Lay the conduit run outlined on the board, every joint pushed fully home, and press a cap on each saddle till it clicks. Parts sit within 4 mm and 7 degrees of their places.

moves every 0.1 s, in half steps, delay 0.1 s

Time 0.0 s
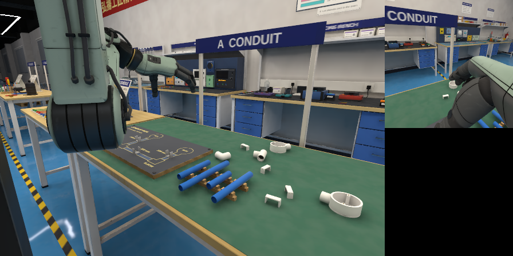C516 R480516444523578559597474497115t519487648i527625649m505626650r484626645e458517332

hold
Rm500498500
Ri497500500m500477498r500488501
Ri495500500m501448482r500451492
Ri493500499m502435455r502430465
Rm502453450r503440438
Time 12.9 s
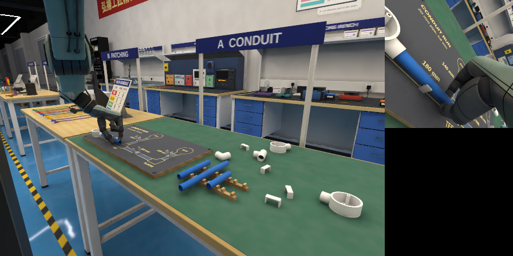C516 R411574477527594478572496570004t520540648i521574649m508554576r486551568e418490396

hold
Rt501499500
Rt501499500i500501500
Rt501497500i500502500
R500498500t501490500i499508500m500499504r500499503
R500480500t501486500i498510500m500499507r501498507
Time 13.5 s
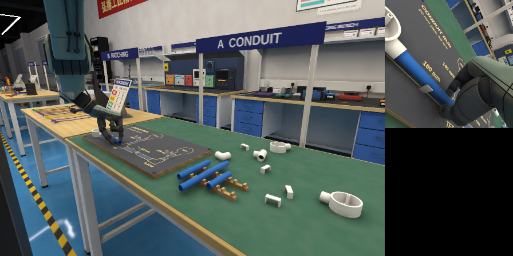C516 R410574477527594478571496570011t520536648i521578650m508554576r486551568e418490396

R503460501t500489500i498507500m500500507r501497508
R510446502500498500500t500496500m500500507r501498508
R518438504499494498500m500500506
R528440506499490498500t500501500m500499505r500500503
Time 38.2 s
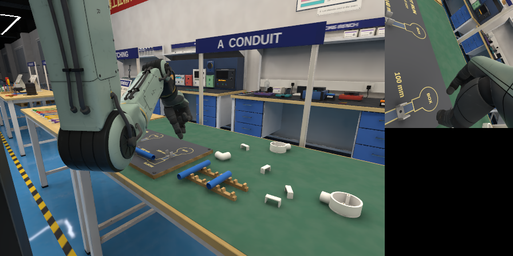C516 R489557446528596500510497599023t520527649i520585650m508552589r487548580e460527334

R580500495500462504500
R581500492502462504500
R587502489500462504500
R591502485497458504500
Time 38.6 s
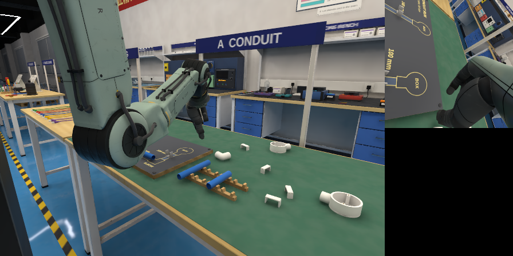C516 R506557445523597508482496598023t520527649i520585650m508552589r487548580e464527339

R592510482499458503500
R582532480499462503500
R565548482497470504500
R535548489498484501500
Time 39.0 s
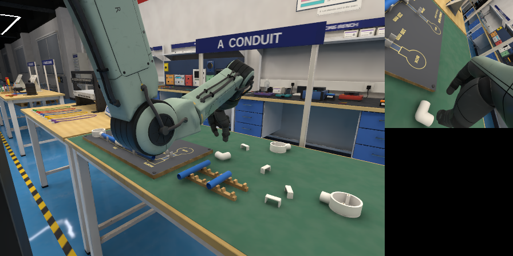C516 R525561442517597514453495588023t520527649i520585650m508552589r487548580e477524348

R512538496
R502520499499500498500
hold
hold
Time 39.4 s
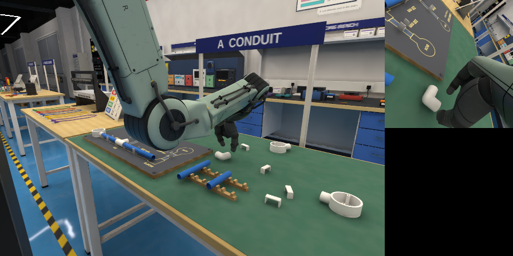C516 R530569440515598515446495584023t520527649i520585650m508552589r487548580e481523350

R498518496
R495536496
R496540497
R499534498
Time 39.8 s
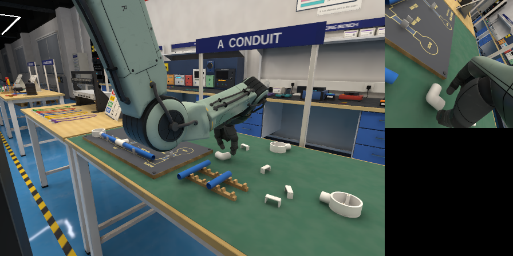C516 R530574440515598515446496584023t520527649i520585650m508552589r487548580e480523349

R500520500
R500506500
hold
hold
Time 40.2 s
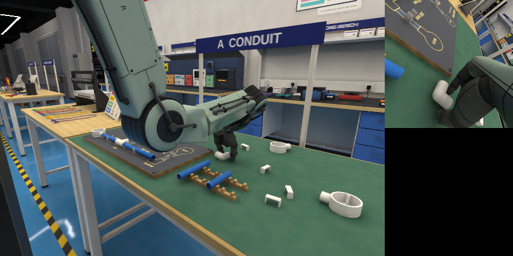C516 R530577440515598515446496584023t520527649i520585650m508552589r487548580e480523349

Rt500503500i500497500
Rt500505500i500495500
hold
Rt499504500i500495500
Rt500504500i501495500
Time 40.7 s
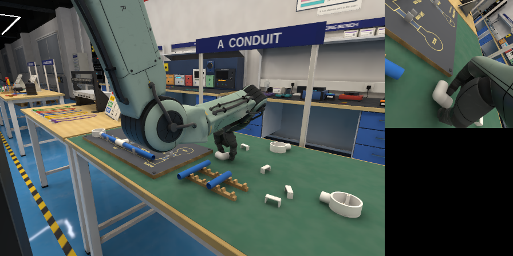C516 R530577440515598515446496584016t520531649i520581650m508552589r487548580e480523349

Rt500504500i501495500
Rt500504500i501495500
Rt500501500i500499500
Rt501507498i501493498m500500499r500500499
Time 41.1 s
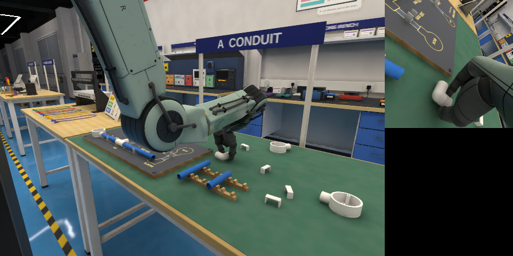C516 R530577440515598515446496584011t520534649i521577650m508553589r487548580e480523349

Rt501513496i502487496m500500496r500500496
Rt501517495i502483495
Ri502484495m500500496r500500496
R500490500t502517495i503483494m500500496r500500497
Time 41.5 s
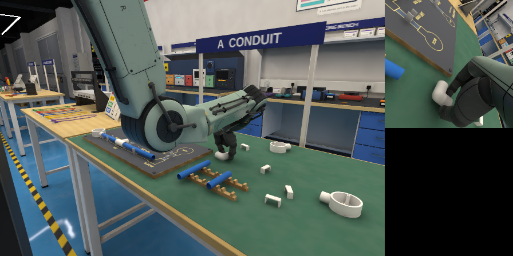C516 R530577440515598515446496584009t519536648i521575650m508553585r487548576e480523349

R500474500m500500496r500500497
R497450499500498500500i503483495m500500496r500501497
R489426501
R464422500498496501500m500500496r500501497
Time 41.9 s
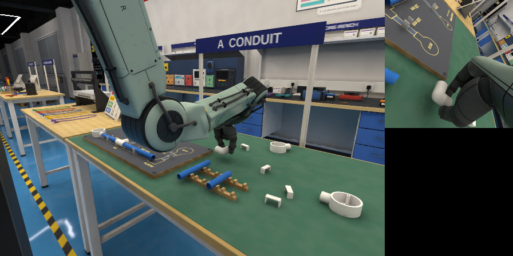C516 R529569440516598515446496584009t519536648i522575650m508553581r487549572e480523349

R429440498498492501500
R402464496500490500500m500501497r500501497
R385486491501488502500
R381498482499486503500
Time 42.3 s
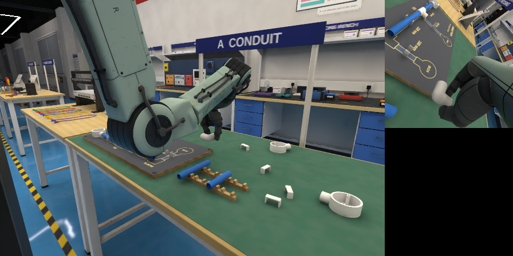C516 R513558439515598516441496581009t519536648i522575650m508553577r487550569e474525346

R382500475499486503500m500500499r500501499
R385502469501486502500
R386504462501486502500
R400518459499486503500
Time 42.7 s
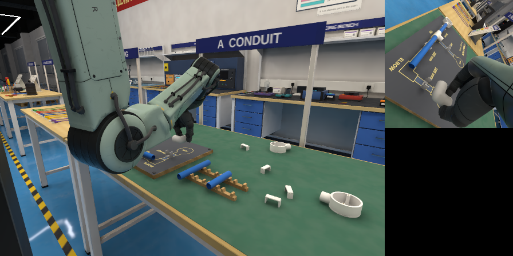C516 R487558433513598517433496574009t519536648i522575650m508554576r486551568e463527335

R423542463499488503500
R451554474501492502500
R478550487
R494534496
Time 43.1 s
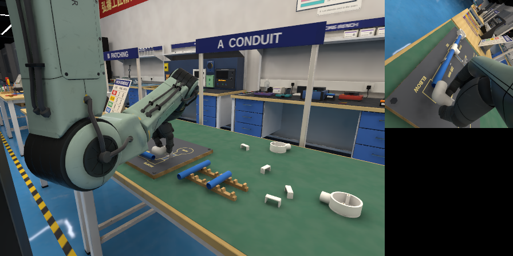C516 R472566426512598518428496569009t519536648i522575650m509554576r487551568e456527323

R498516501
hold
Rt504517495
hold
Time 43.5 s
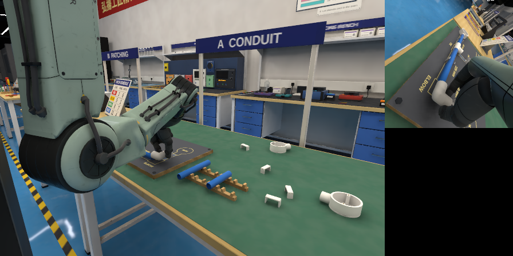C516 R471570426511598518428496569009t519536648i522575650m508554576r487551568e455527321

R502502499498502501500
R504508503496506505500
R502514504496506505500
R499520503
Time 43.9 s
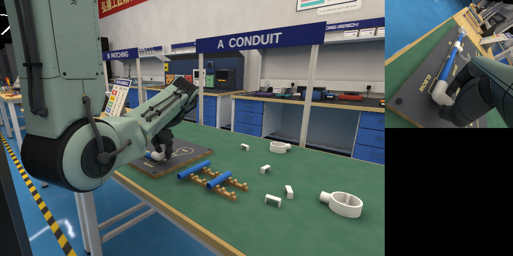C516 R472571427510598516430496571009t521536648i522575650m509554576r487551568e456527322

R495518503
R490508507
R488500511
R487502514
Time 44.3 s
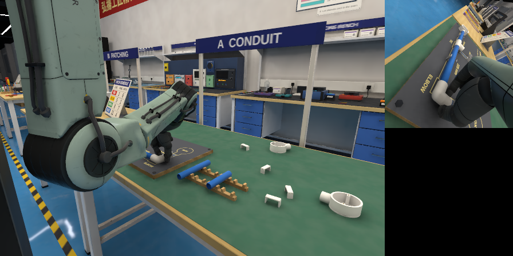C516 R470574428510598515430496571009t521536648i522575650m509554576r487551568e456527322

R487502514
R486500512
R488500508
hold
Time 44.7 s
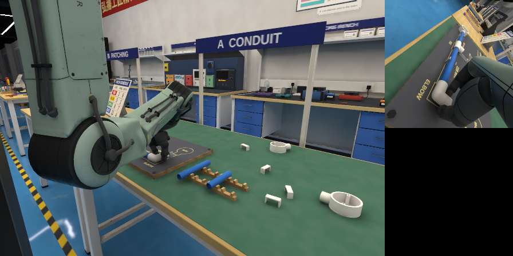C516 R467574431510598515430496571010t521536648i522575650m509554576r487551568e457527324

hold
hold
R499502503t501509498i501492498
Rt500499500i500499500
R500502500i500501500
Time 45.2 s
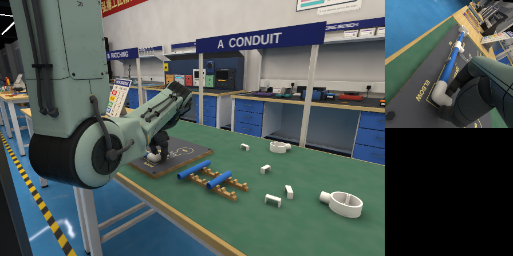C516 R467574431510598515430496571010t520535648i522575650m509554576r487551568e457527324

R500504500i500501500
Rt501500500i500501500
Ri500501500
R500500500t500495500i499505500m500500501r500500501
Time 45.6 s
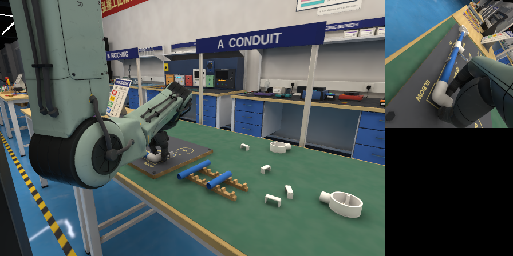C516 R467574431510598515430496571013t520533649i522577650m508554576r487551568e457527324

R500498500t500492500i498509500m500499506r500498506
R500482500t500491500i499507500m500499507r500499506
R502460499t500497500i499504500m500500507r500499506
R513434498502500499500t500501500m499500507r500499506
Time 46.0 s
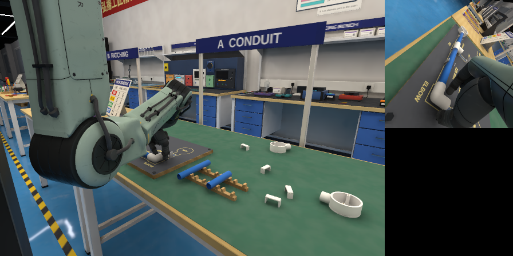C516 R467570431510598515430496571025t520525649i520585650m509553583r487550574e457527324

R530424493503500496500m499500506r500499505
R565444482504500495500m500499504r500499504
R595472471507498492500t499501500m500500502
R610492460508498489500m500500502
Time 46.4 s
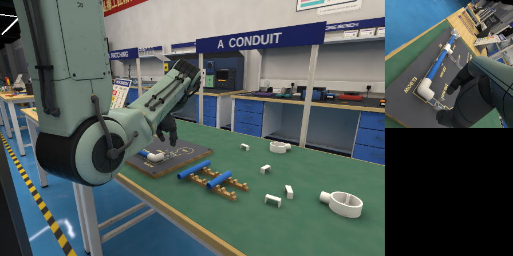C516 R478558428512597519430495571023t520527649i520585650m508552588r487549579e457527326

R610500451510498488500
R604502444510498488500
R600502440508498489500
R594502434508498489500
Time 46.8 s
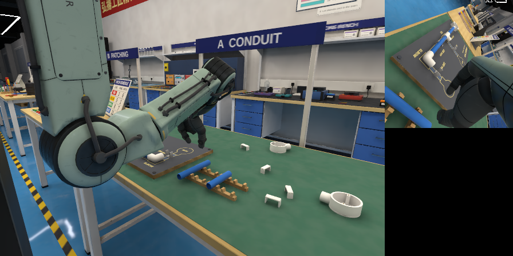C516 R501557418519594528428495569022t519528649i520585650m508552590r487548579e457527326

R591504428509498487500
R579518430507498487500
R564532436506500490500
R541540457504500494500
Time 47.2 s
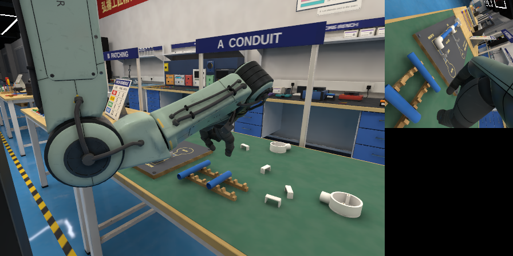C516 R520560403526590535426495567022t519528649i520585650m508552590r487548579e457527328

R518542477
R505530493
hold
hold
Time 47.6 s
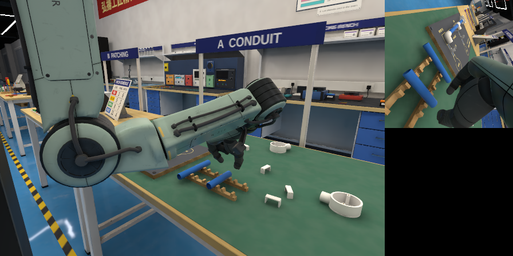C516 R524567399527589536426495567022t519528649i520585650m508552590r487548579e456527328

hold
R500518500i500498500
R500536500t500501500
R500542500t501505499i501493499m500500499r500500499
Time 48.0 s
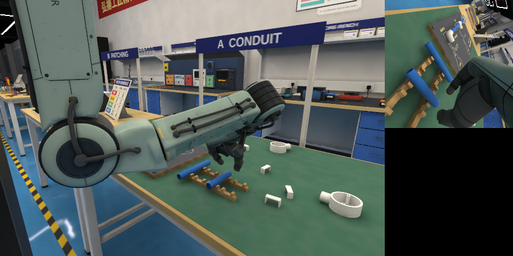C516 R524569399527589536426496567022t519528649i520585650m508552590r487548579e456527327

R499536498t500501500i500498500m500501500r500500501
R499520498t500502500i500496499r500500501
Rt499500501i499501500r500500501
R500500500
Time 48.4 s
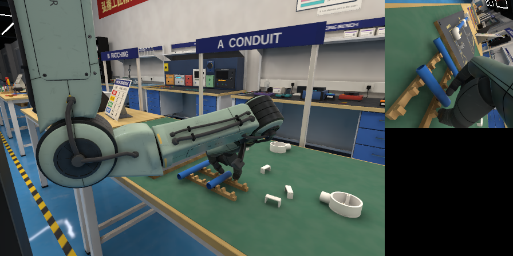C516 R524575399528589536426496567017t519530649i520581650m508553590r487548580e455527327

hold
Rt500502500i500499500
Rt501506500i501496500
Rt501506500
Rt500506500i500496500
Rt500505499i500496500
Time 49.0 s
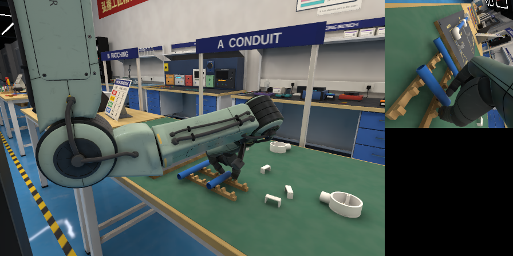C516 R524575399528589536426496567011t519536649i521578650m508553590r487548580e455527327

Rt500505499i500495500
Rt500505500i500495500
Ri501495500
Rt501505499i501493498m500500499r500500499
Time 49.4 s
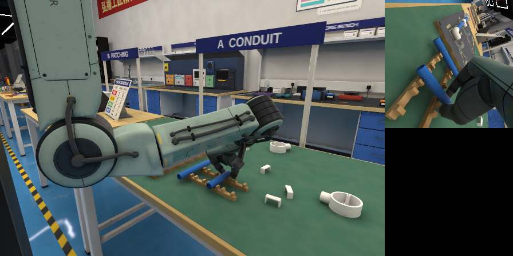C516 R524575399528589536426496567006t519539649i521575651m508553590r487548580e455527327

Rt502510496i502488496m500499496r500500496
R500498500t501507497i501492497
R500482500t501510497i501491497m500500496r500500496
R500462500i501491498m500500496r500500497
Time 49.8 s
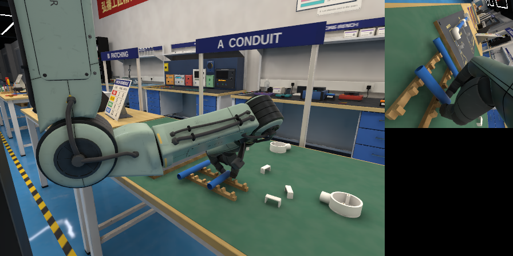C516 R524575399528589536426496567004t519540648i521573650m508552586r487548576e455527327

R497438508m500500496r500500497
R492424524m500500496r500500497
R477438557i502490497m500500496r500501497
R463464586500500500500t502512497i502488497m500500496r500501497
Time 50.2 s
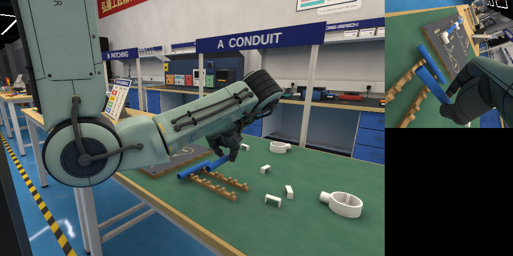C516 R521560405528589535426496568004t519540648i521574650m508553581r487549572e457527328

R450484600500502500500t502514496i502486496m500500497r500501497
R440494603t502516495i502484495m500501497r500501497
R432498600503502501500t503518494i503483494
R425500595t503520494i503481493m500501498r500501498
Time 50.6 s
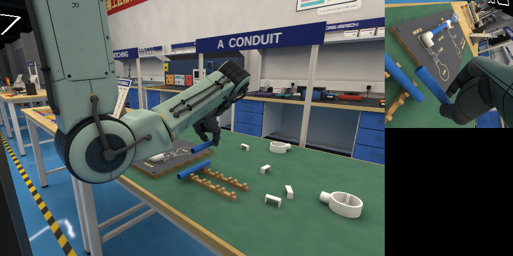C516 R511558424529590534427497569004t519540648i521573650m508553577r487550569e460527330

R419502588r500502499
R417504583503500501500
R422518571503502501500
R433534554
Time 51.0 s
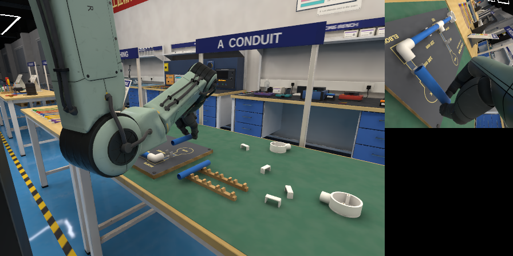C516 R493558443529590534428497570004t519540649i521573650m508554576r487552567e461527333

R457540531
R482538514
R495524503
Rt503516495i503484495
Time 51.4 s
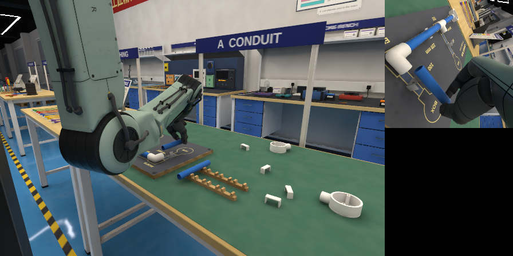C516 R486566449529589534429497570004t519540649i521573650m508554576r487552567e461527334

Rt502514496i502486496
Rt501509498i501492498r500500499
R502504499501500502500
R503514501499502503500
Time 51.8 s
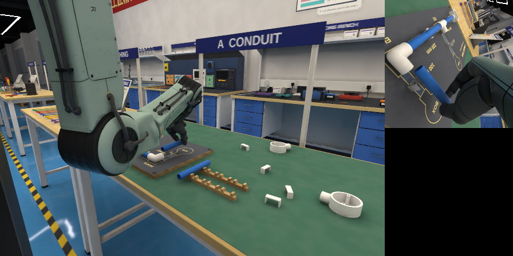C516 R485567449529589535428496570005t519540649i521574651m508554576r487552567e461527333

R501524502
R501528502498502501500
R499526498
R495518496
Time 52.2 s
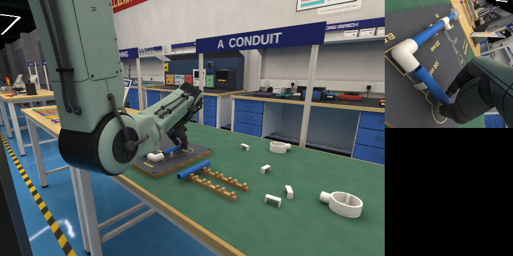C516 R486572449528590533430496571005t519540649i521574651m508554576r487552567e461527333

R491510491
R487504488
R486500485
R487500484
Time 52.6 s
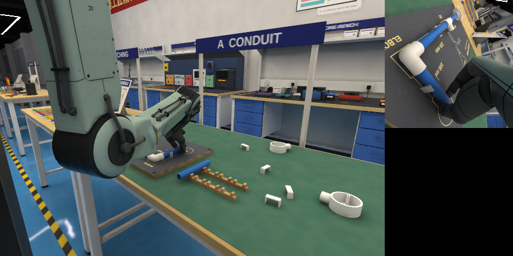C516 R483574447528590533430496571005t519540649i521574651m508554576r487552567e459527330

R489500488
R494500492
hold
hold
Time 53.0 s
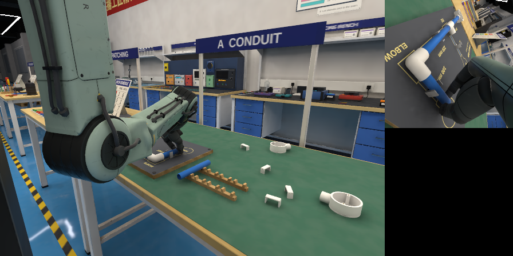C516 R482574445528590533430496571005t519540649i521574651m508554576r487552567e458527328

hold
R500502500t501505499i501495499
Rt499500500i500499500
R500502500t500499500i500501500
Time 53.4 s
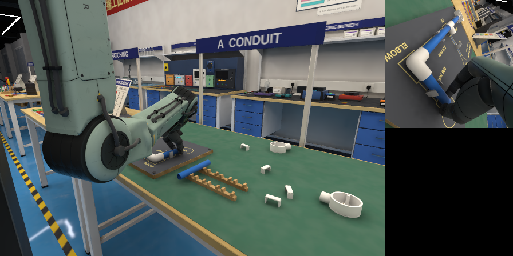C516 R482574445528590533430496571005t519539649i521574651m508554576r487552567e458527328

hold
Rt501499500i500501500
Ri500501500
Rt500494500i499505500m500500501r500500501
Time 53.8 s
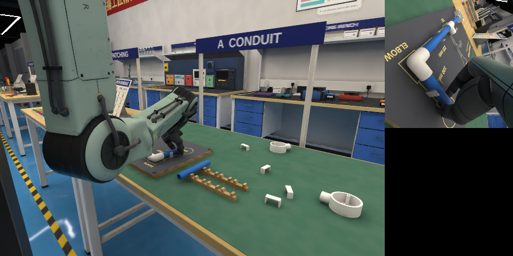C516 R482574445528590533430496571008t519538649i521576651m508554576r487552567e458527328

R500498500t501490499i499507499m500500502r500498506
R500484500t501489499m500499508r500496508
R502464499t501494499m500499505r500497508
R510442493t500499500m500499509r500499506
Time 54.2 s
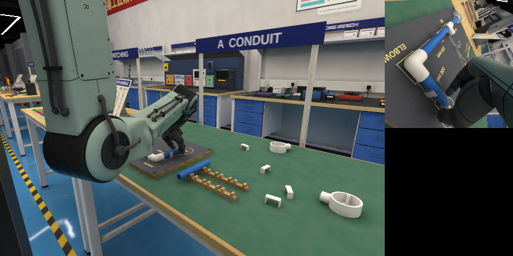C516 R482570445528590533430496571021t520528648i520583650m508553582r487548574e458527328

R523430484t500502500r500500505
R548448462500498500500i500499500m500500506
R573474440500496500500
R583492426501496497500r500500501
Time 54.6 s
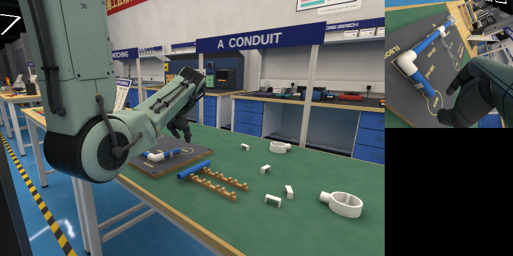C516 R492559437527590534428495570019t520529648i520583650m508552588r487548579e458527328

R581500421501496497500m499500501
R567514425
R551528438499498498500
R531536459
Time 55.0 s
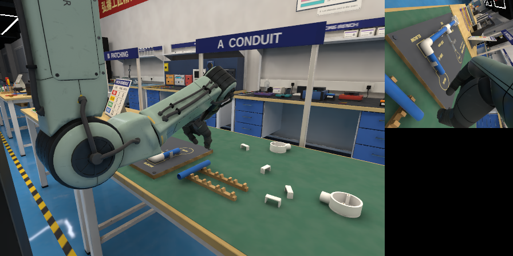C516 R505561423527589537427495568019t520529648i520582650m508552589r487548580e456527326

R513534482
R504522495
hold
hold
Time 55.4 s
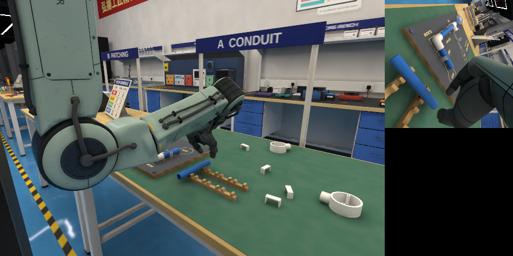C516 R508567419528589536426495567019t520529648i520582650m508552589r487548580e454527325

hold
R501518497
R501536497
R501542497
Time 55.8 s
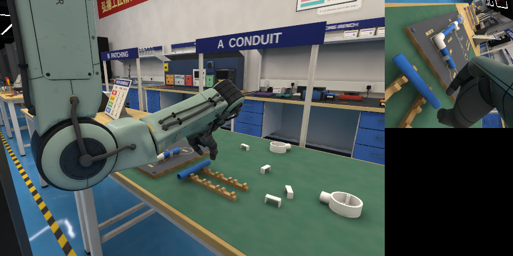C516 R508569419528589536426496568019t520529648i520582650m508552589r487548580e454527325

R501536497
R500520500
hold
R500500500
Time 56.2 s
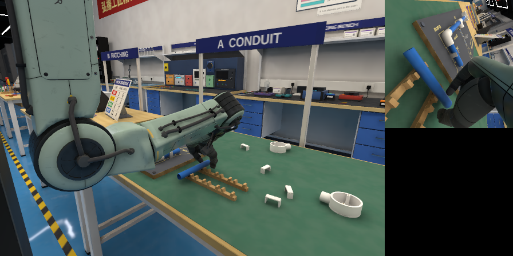C516 R509576418528589536426496568019t520529648i520582650m508552589r487548580e454527324

hold
Ri500499500
Rt499503500i500495500
hold
Rt500503500i501495500
Rt500503500i500495500
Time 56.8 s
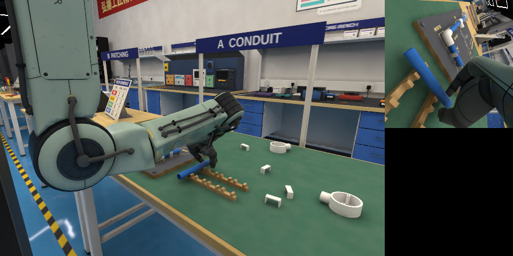C516 R509576418528589536426496568014t519532648i520578650m508552589r487548580e454527324

Rt500503500i500495500
Ri500495500
Rt500503500i501495500
Rt500503500i501495500
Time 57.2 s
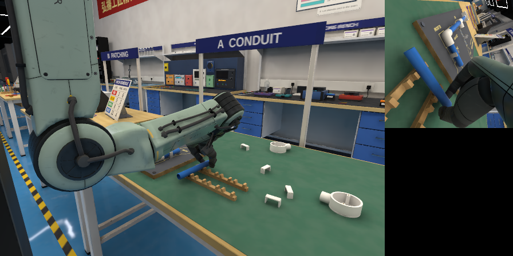C516 R509576418528589536426496568009t519535648i521573650m508552589r487548580e454527324

Rt500499501i500499500
Rt501506499i501493498m500500499r500500499
Rt501513496i502486495m501500496r500500496
R500496500t502519494i503482493
